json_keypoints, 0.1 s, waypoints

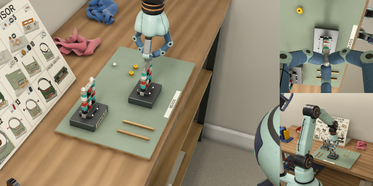R 415 -19 136, -1 -1 -100, -92 39 0, 9, tips 0 -12 131, 11 6 132, -11 6 132. Base. Camera 112 955 815, 25 -74 -62, -94 -35 4
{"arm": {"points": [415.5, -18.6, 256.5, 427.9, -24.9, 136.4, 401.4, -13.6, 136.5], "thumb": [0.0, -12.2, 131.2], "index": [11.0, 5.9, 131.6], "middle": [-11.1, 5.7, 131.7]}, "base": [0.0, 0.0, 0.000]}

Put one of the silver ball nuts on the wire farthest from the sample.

{"arm": {"points": [417.7, -20.2, 250.7, 425.9, -24.9, 130.6, 407.5, -17.0, 130.7], "thumb": [0.0, -9.0, 128.8], "index": [4.7, 2.5, 128.1], "middle": [-5.4, 2.6, 127.9]}, "base": [-0.8, 0.2, 0.000]}
